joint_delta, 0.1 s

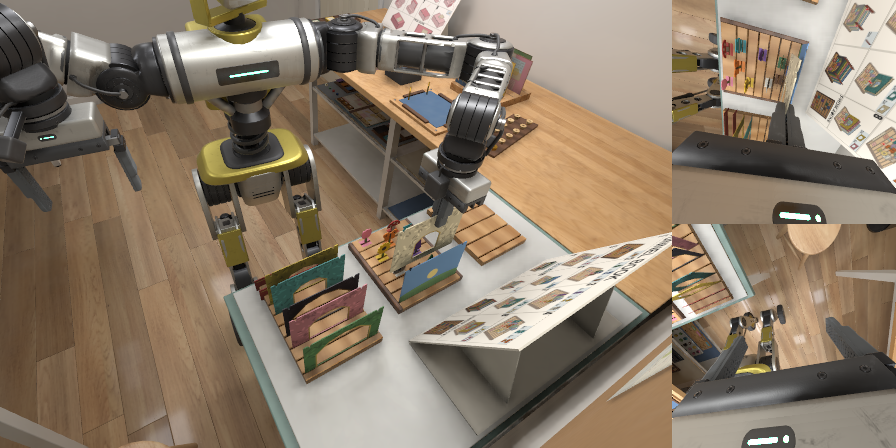R joints -6 119 29 126 -54 89 -135, 298 -286 340, 0 0 -100, 0 -100 0, 110. L joints 92 53 -85 101 92 -97 -35, 450 249 225, 0 0 -100, 99 13 0, 0. Torso joints 438. Base. Camera 795 -110 700, -62 27 -73, 38 92 2

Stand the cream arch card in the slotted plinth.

L448528484507459550476500 B500500500
